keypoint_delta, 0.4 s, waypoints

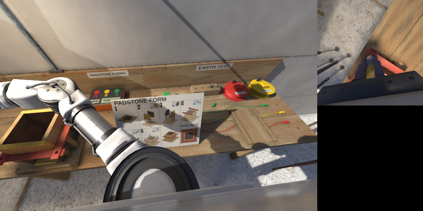R -658 435 111, -12 98 -14, -78 0 62, 19. Base. Camera 647, 0 80 60, 100 0 0

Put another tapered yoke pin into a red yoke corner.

R501517501485499512515500489
